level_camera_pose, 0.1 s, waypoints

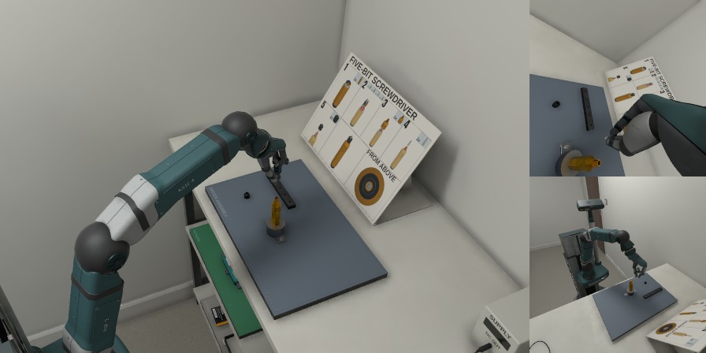R 38 895 995, 19 98 -10, 50 -1 86, 0, tips 15 38 124, 16 54 126, 6 44 70. Camera 1068, 1 67 74, 100 -1 0
R509724499519598490550499586000t500500500i500500500m500500500

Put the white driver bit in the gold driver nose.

R509723491518598488554500584000t500503499i501496499m500500501
